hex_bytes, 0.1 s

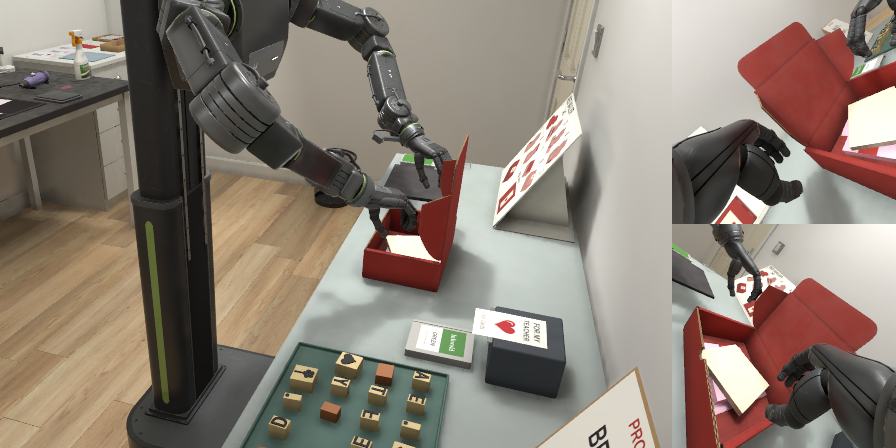R 141 514 1051, 30 95 12, 88 -32 35, 31, tips 12 17 105, 18 61 105, 3 61 105, -10 62 102, -23 64 92. L 257 514 1295, 25 93 -28, -63 37 68, 32, tips 12 -17 104, 18 -61 105, 3 -62 105, -10 -62 102, -23 -64 92. Base. Camera 1430, 2 44 90, 100 -5 0

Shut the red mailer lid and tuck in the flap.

7107B47B37C07E085F9968008008008008008008008008008008008008008008008037FD8018008008009A9800800800800800800800800800800800800800800800800800800
